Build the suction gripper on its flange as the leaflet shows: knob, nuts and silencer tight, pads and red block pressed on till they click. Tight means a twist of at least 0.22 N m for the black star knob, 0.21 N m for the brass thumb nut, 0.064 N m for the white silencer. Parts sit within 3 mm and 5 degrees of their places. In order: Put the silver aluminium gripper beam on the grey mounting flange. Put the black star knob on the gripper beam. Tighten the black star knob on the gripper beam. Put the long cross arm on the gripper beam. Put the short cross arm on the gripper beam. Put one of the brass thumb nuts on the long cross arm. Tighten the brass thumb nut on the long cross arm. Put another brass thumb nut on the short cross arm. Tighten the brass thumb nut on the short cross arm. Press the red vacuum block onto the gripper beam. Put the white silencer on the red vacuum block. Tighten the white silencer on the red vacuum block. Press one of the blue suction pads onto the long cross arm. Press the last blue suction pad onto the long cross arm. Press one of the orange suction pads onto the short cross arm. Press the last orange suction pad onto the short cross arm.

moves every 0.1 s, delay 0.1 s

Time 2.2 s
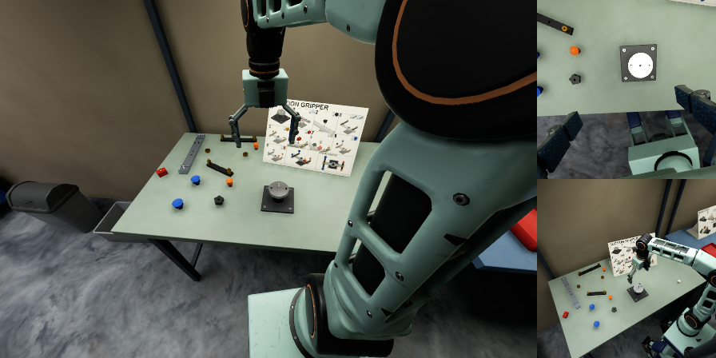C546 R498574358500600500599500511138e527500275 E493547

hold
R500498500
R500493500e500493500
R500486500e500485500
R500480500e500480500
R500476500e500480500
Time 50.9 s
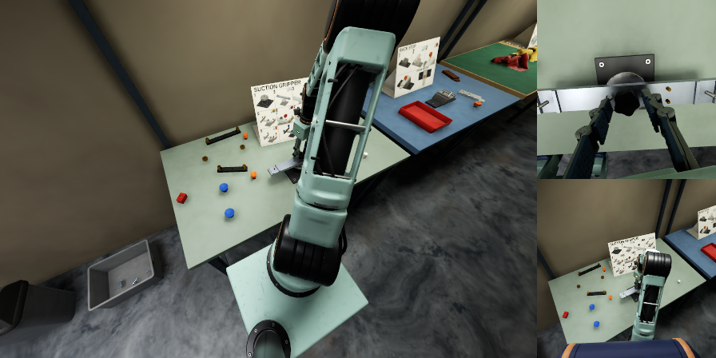C555 R537648391501600500577499564047e531517328 E473555

R500500500500500500460
R500500500500501500490
R500500500500500500490
R500500500500501500490
R500500500500509500500
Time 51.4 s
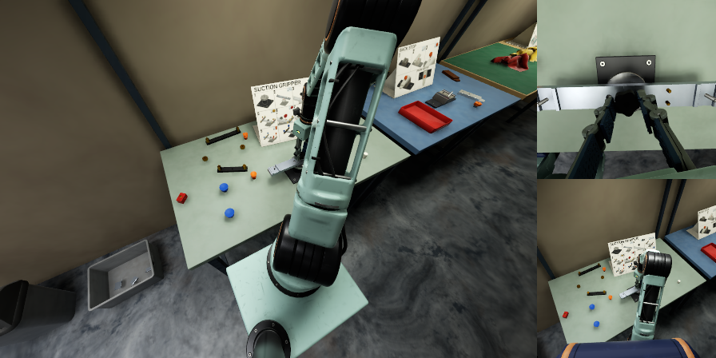C555 R537648391501600500576499565036e532517328 E473555

R500500500500518500500
R500500500500532500500
R500500500500545500500
R500500500500551500500e487499503
R500500500500553500500
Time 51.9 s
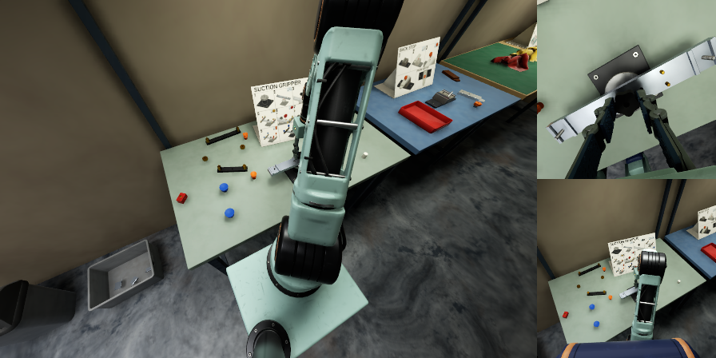C555 R537648391500600500599500514036e527517329 E473555

R500500500500554500500
R500500500500553500500
R501500500500553500500
R501500500500554500500
R501500500500553500500
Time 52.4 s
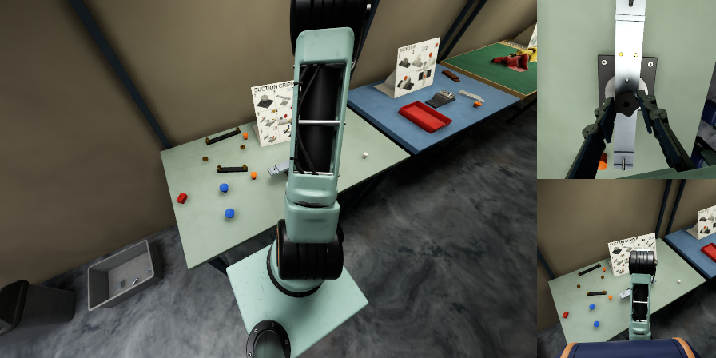C555 R537648391500600500563500423036e519518331 E473555

R501500500500553500500
R501500500500554500500
R501500500500554500500
R501500499500554500500
R501500499500553500500e485505502
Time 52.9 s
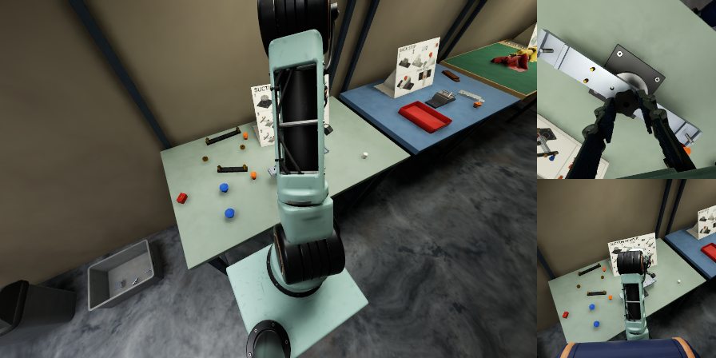C555 R536648391500600501466500406036e510519332 E473555

R501500499500552500500
R501500499500553500500
R501500499499553500500
R501500499499554500500
R500500499500552500500
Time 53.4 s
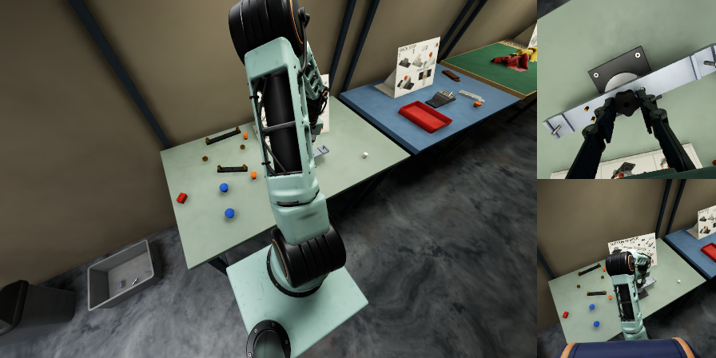C555 R536648392499600501402500480036e500523334 E473555

R500500499499550500500
R500500499499540500500
R500500499500527500500
R500500499500514500500
hold
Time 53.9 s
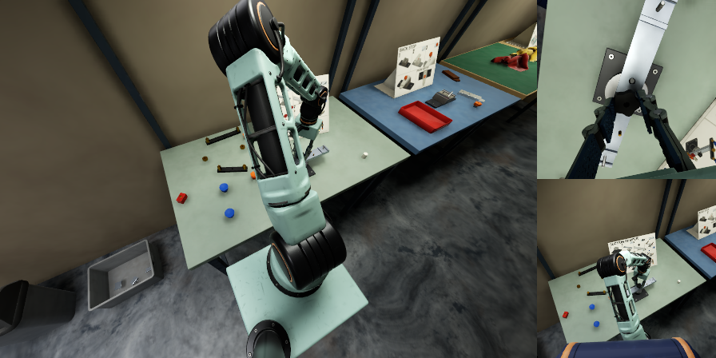C555 R536648392500600501414499550036e491527335 E473555

hold
R500500499500500500514
hold
R500499500
hold
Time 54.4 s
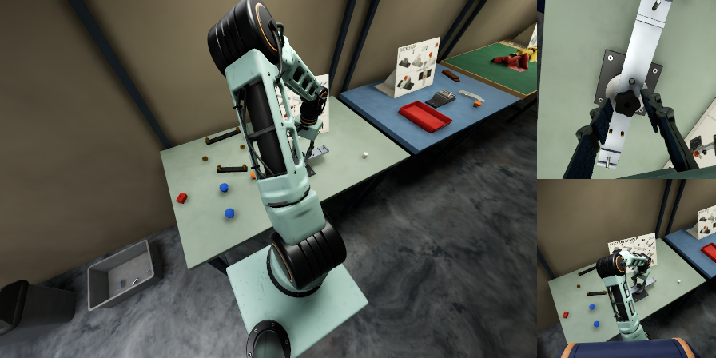C555 R536648391500600501415499552050e491527336 E473555

R500500501500499500500
R500500500500492500500
R500500500500483500500
R500500500500469500500
R500500500500457500500
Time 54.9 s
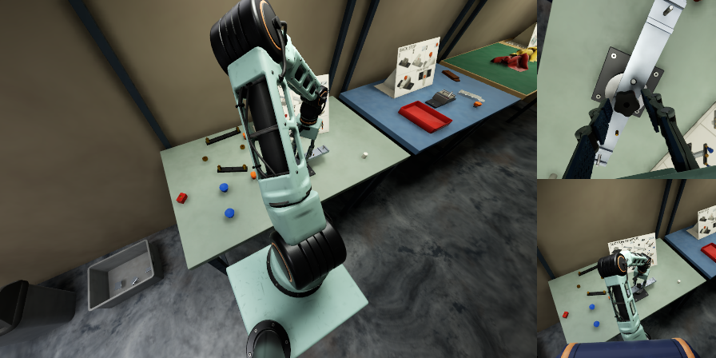C555 R536648392500600501406500535050e492527335 E473555

R500500500500452500500
R500500500500450500500
R500500500500450500500
R500500500500450500500
R500500500500449500500
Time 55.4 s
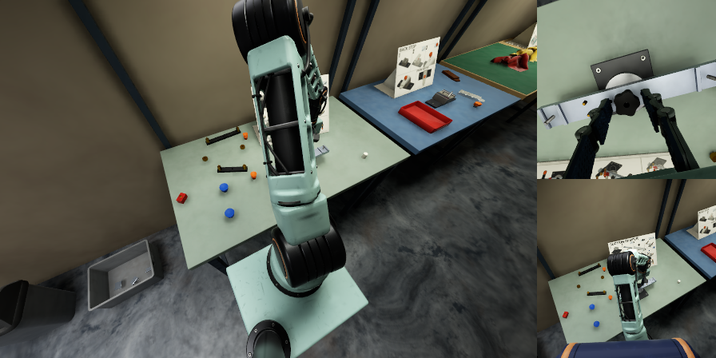C555 R536648392500600501416500446050e501522334 E473555

R500500500500449500500
R500500500500450500500
R500499500500449500500
R501500499500450500500
R500500500500450500500
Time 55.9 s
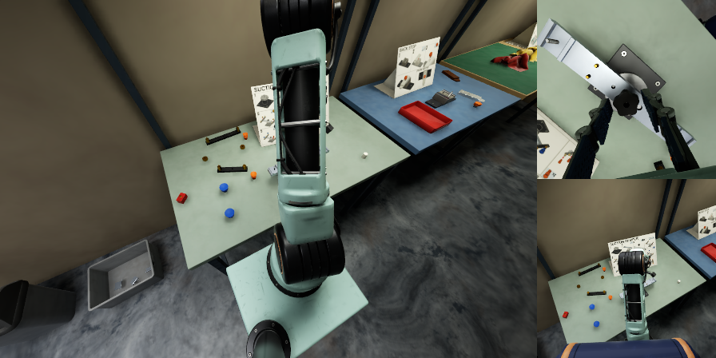C555 R537648391500600501498501400050e510519332 E473555

R500500500499450500500
R500500500499450500500
R500500500500450500500
R500500500500450501500
R500500500500450501500
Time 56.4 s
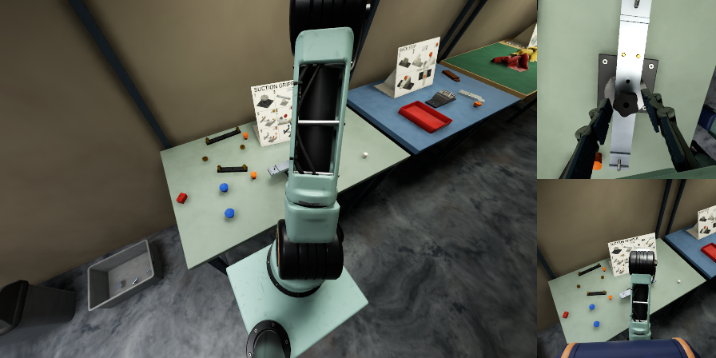C555 R537648391501600500575499434050e519518331 E473555

R500500500500452500500
R500500500500462500500
R500500500500475500460
R500500500500487500460
R500500499500496500460
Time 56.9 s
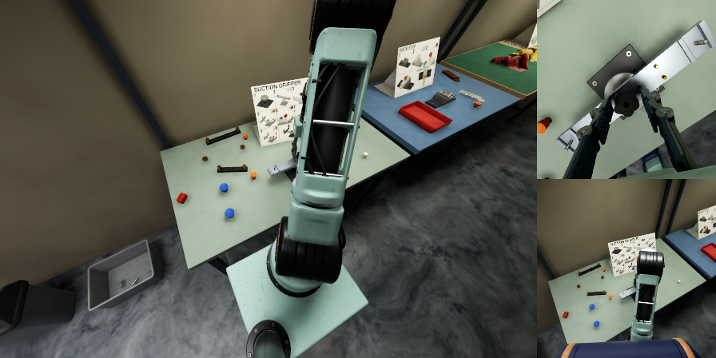C555 R537648391501600500600499507043e526517330 E473555

R500500500500500500462
hold
hold
R500500500500501500500
R500500500500508500500
R501500500500517500500e498500500
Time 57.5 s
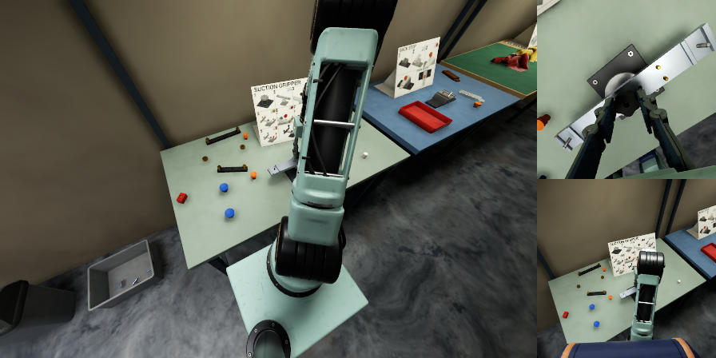C555 R537648391501600500600499508036e526517329 E473555

R501500500500531500500
R500500500500543500500
R500500500500549500500
R500500500500550500500
R501500500500551500500
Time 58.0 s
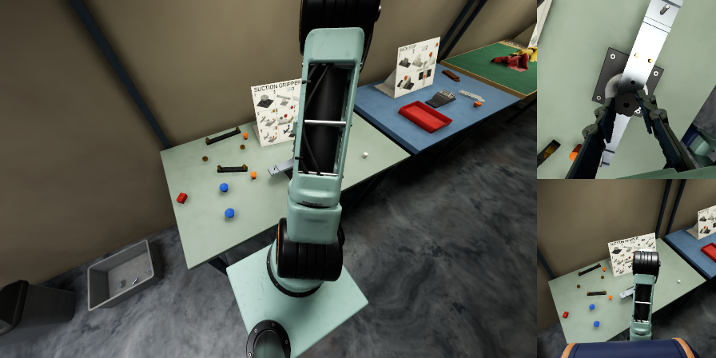C555 R537648391500600500585500447036e521517330 E473555

R501500500500550500500
R501500500500550500500
R500500500500551500500
R500500500500551500500
R500500500500550500500
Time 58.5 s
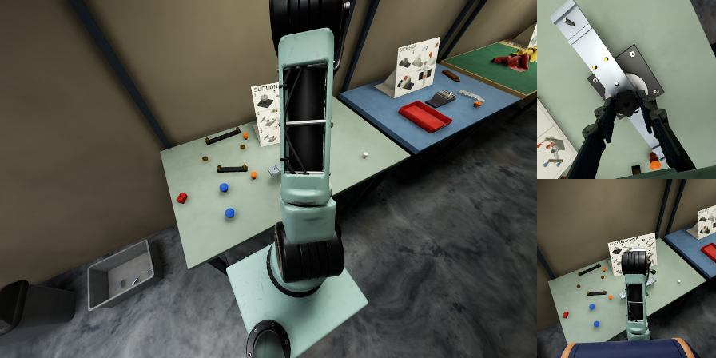C555 R537648391500600500504500400036e512519332 E473555

R500500500500550500500
R500500500500550500500
R500500500500550500500e487504503
R500500500500550500500
R500500500500550500500
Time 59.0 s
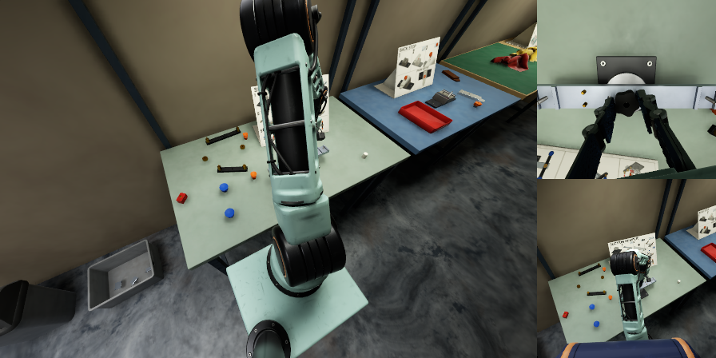C555 R536648391500600501420500440036e503521333 E473555

R500500500500550500500
R500500500500549500500
R500500500500548500500
R500500500500539500500
R500500500500525500500
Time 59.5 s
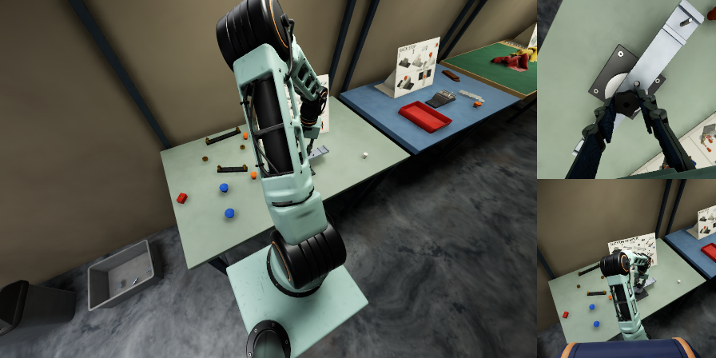C555 R536649392500600501405499530036e494526335 E473555

R500500500500513500500
hold
hold
R500500500500500500514
hold
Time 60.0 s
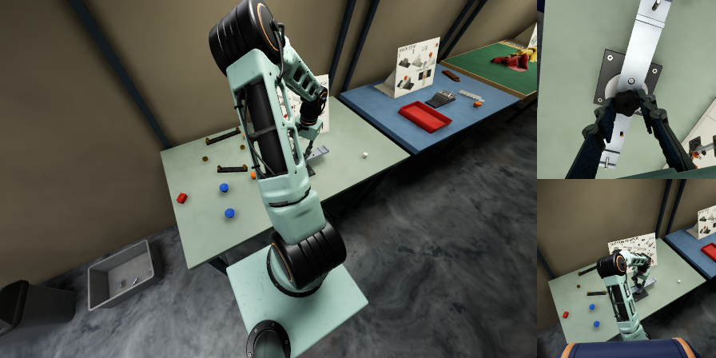C555 R536649392500600501414499552036e491527336 E473555

hold
hold
R500500500500499500500
R500500500500492500500
R501500500500483500500
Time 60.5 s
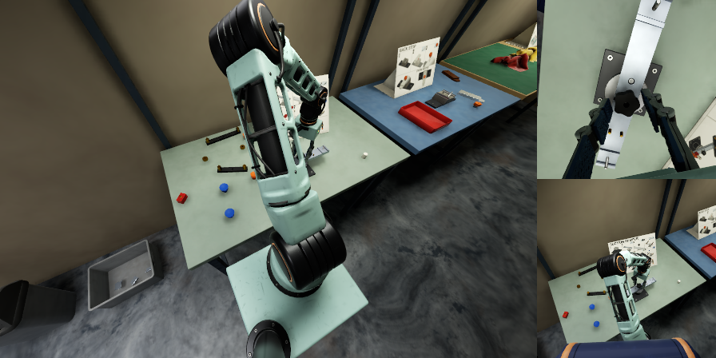C555 R536649392500600501414499551050e491527336 E473555

R501500500500470500500
R500500499500457500500
R500499499500451500500
R500499500500450500500
R500500501500450500500
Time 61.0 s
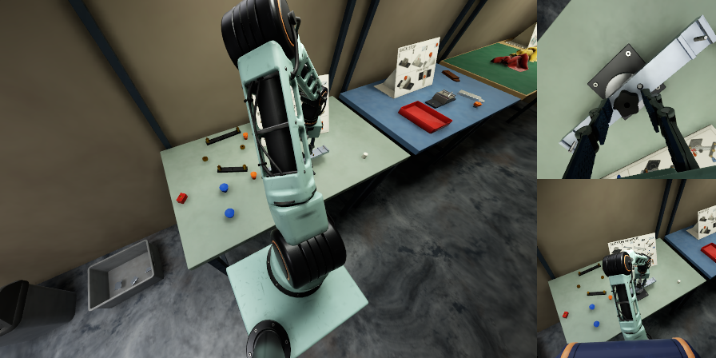C555 R536649391500600501401500490050e498524335 E473555

R500500500500450500500
R500500500500450500500
R500500500500449500500
R500500500500450500500
R500500500500451500500
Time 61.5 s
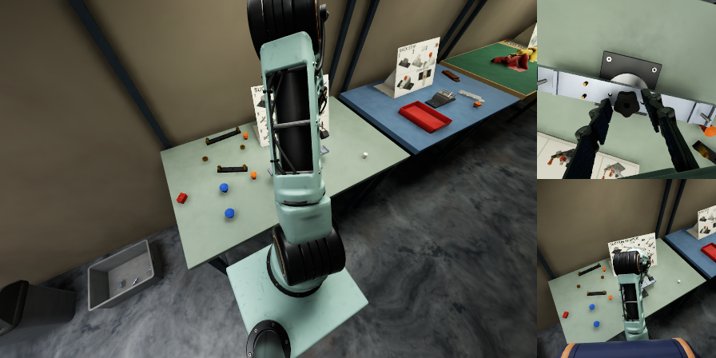C555 R537649391500600500452501412050e507520333 E473555

R500500499500450500500
R499500500499450500500
R500500500499450500500
R500500500500450501500
R500500500500450501500
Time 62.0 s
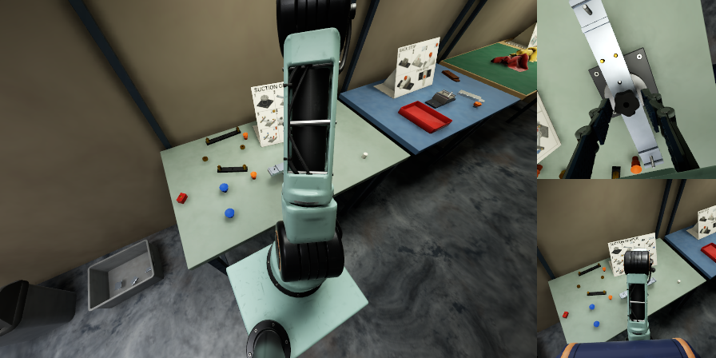C555 R537649391501600500536500407050e516518331 E473555

R500500500500450500500
R500500500500450500500
R500500500500453500500
R500500500500462500500
R500500500500475500460
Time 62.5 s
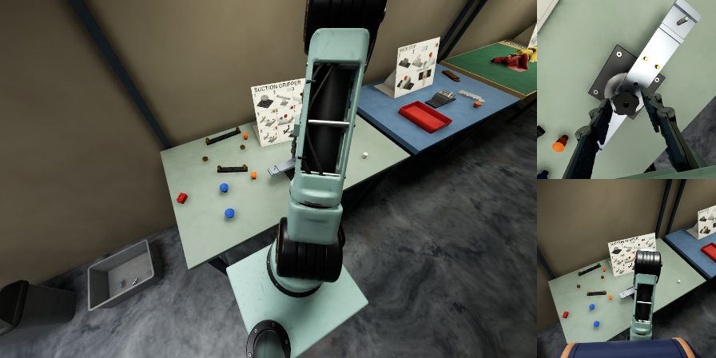C555 R537649391501600500599499484050e524517330 E473555

R500500500500487500460
R500500500500496500460
R500500500500500500460
R501500500500501500490
R501500500500500500490
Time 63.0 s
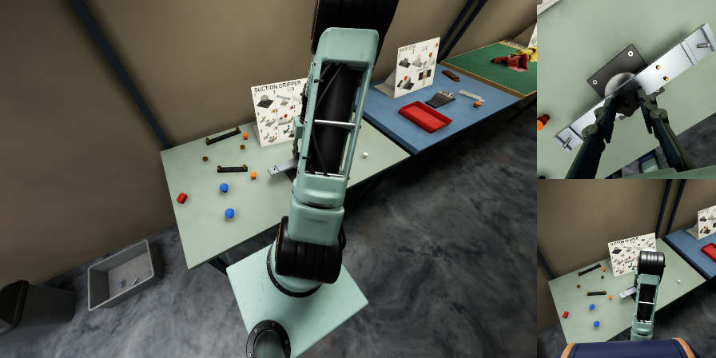C555 R537649391501600500600499509036e526517329 E473555

R500500500500501500490
R500500500500508500500
R500500500500517500500
R501500500500531500500
R501500500500543500500
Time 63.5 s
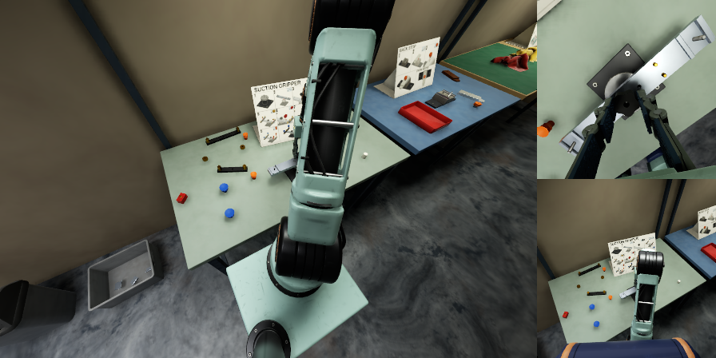C555 R537649391501600500600499495036e525517330 E473555

R501500500500548500500
R501500500500550500500
R501500500500550500500
R501500500500550500500
R501500500500550500500
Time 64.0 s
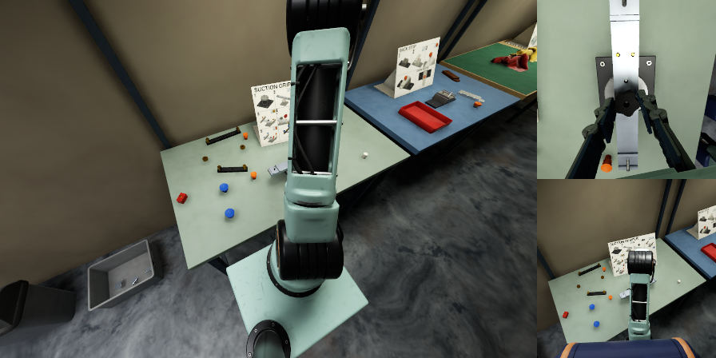C555 R537649391500600500558500419036e517518331 E473555

R501500500500551500500e488503502
R501500500500550500500
R501500499500551500500
R501500499500551500500
R501500499500551500500
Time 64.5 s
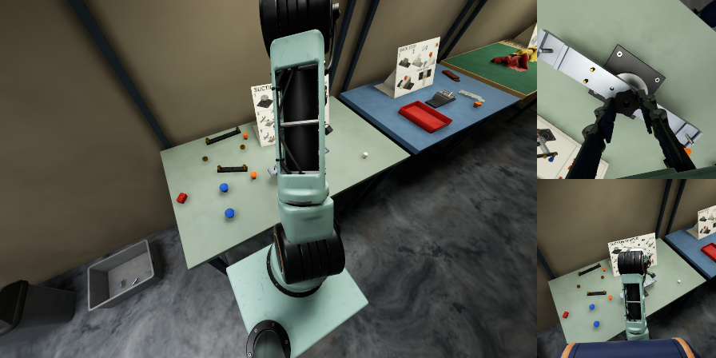C555 R537649391500600500467500406036e509520333 E473555

R501500499500550500500
R501500499500550500500
R501500499500551499500
R500500499500550499500
R500500499500550500500
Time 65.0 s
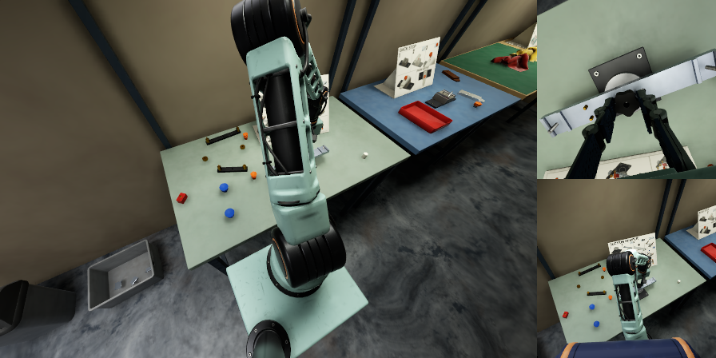C555 R536649391499600501403500474036e500523334 E473555

R500500499500548500500
R500500499500537500500
R500500500500525500500
R500500500500513500500
hold
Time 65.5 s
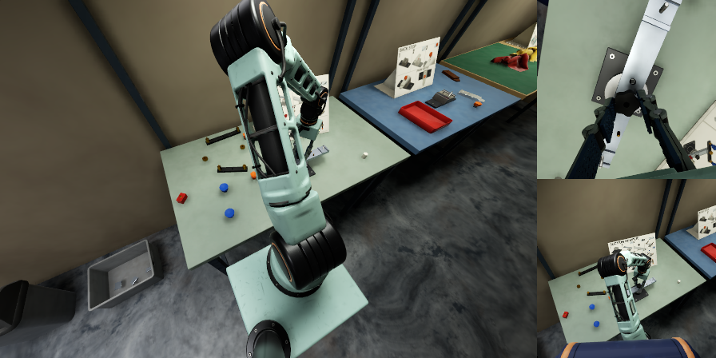C555 R536649392499600501412499548036e492527336 E473555

R500500500500501500500
hold
hold
R500500500500500500514
hold
hold
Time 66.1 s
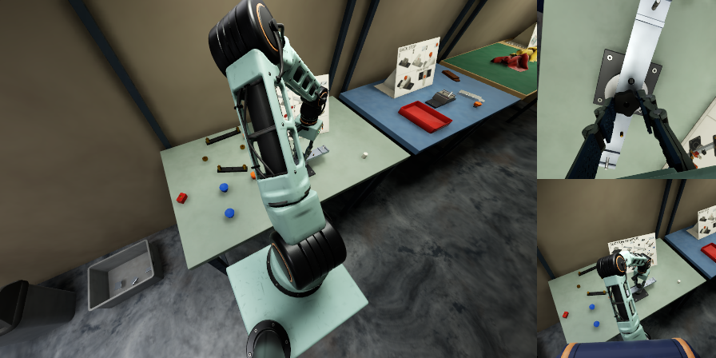C555 R536649392500600501415499552037e491528336 E473555

hold
R500500500500499500500
R500500500500492500500
R500500500500483500500
R500499500500469500500
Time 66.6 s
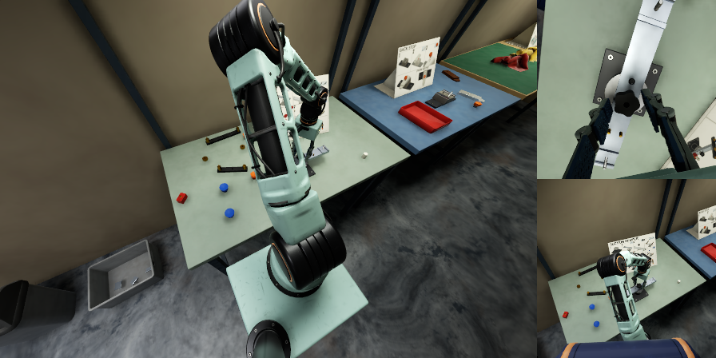C555 R536649392500600501412499547050e492527336 E473555

R500500499500457500500
R500500499500451500500
R500500500500451500500
R500500501500450500500
R500500500500450500500
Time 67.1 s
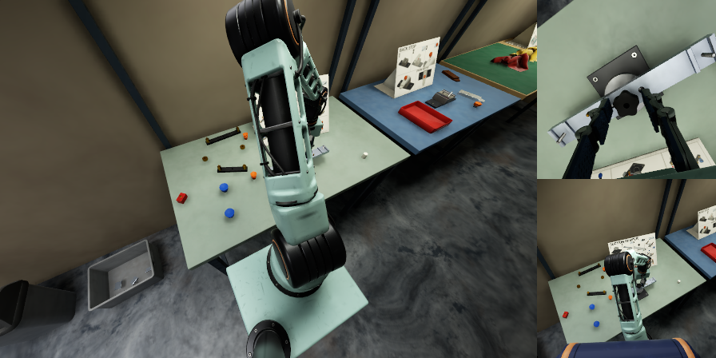C555 R536649391499600501402500481050e500523334 E473555

R500500500500449500500
R500500500500450500500
R500500500500450500500
R500499500500450500500
R500500499500451500500
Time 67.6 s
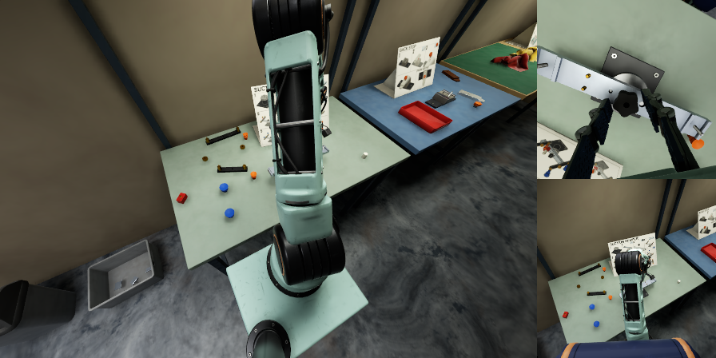C555 R537649391500600500470500405050e509520333 E473555

R500500500500449500500
R500500500500449500500
R500500500500451500500
R500500500500451500500
R500500500499450500500
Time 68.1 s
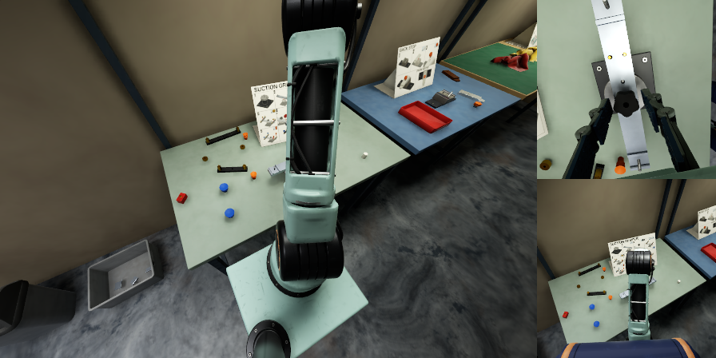C555 R537649391501600500560500420050e517518331 E473555

R500500500499450500500
R500500500500452501500
R500500500500462501500
R500500500500474500460
R500500500500487500460
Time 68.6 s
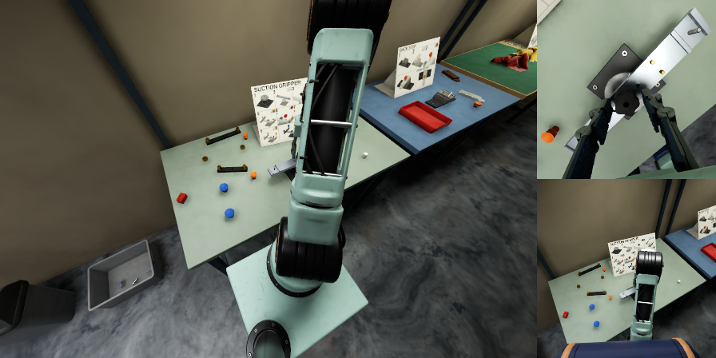C555 R537649391500600500600500497050e525517330 E473555

R500500500500496500460
R500500500500500500460
hold
hold
R501500500500501500500
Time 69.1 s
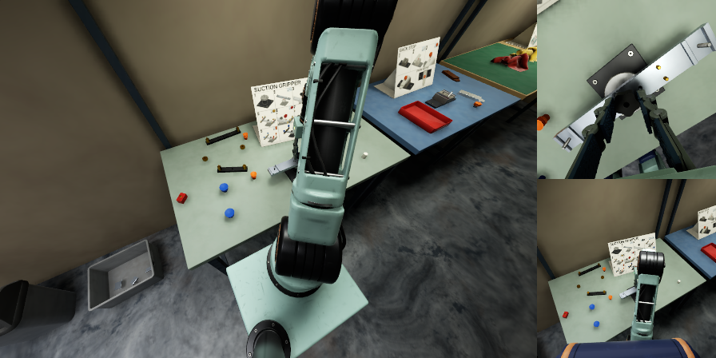C555 R537649391501600500600499508036e526517330 E473555

R501500500500508500500
R501500500500517500500
R500500500500529500500
R500500500500540500500
R500500500500546500500
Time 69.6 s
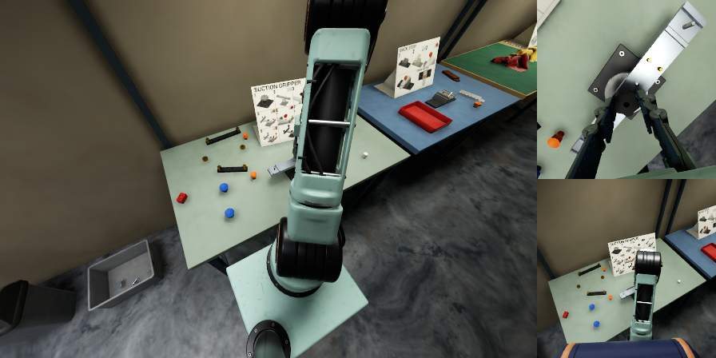C555 R537649391500600500597500474036e524517330 E473555

R501500500500548500500e489501502
R501500500500548500500
R501500500500548500500
R501500500500548500500
R501500500500549500500
